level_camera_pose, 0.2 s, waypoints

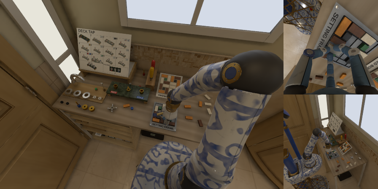R 159 701 327, 1 100 0, 24 0 97, 12, tips 0 -10 145, 16 7 146, -13 5 145. Base. Camera 751, 0 80 60, 100 0 0
R540675332501600500524500597012t500500500i500500500m500500500 B500500500

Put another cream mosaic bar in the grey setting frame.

R540677331501600500524500597000t500501500i494498498m506499497
